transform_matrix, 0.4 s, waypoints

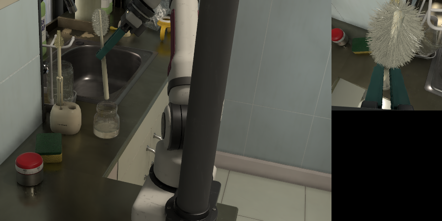R 305 -382 233, 57 27 -78, 31 -95 -9, 9. Camera -121 763 728, 18 -86 -47, -97 -25 8
matrix: 0.762 0.313 0.567 0.305 0.190 -0.945 0.266 -0.382 0.619 -0.095 -0.780 0.233; gripper: 0.009

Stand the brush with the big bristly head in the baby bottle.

matrix: 0.793 0.307 0.526 0.311 0.178 -0.943 0.281 -0.384 0.582 -0.129 -0.803 0.214; gripper: 0.008
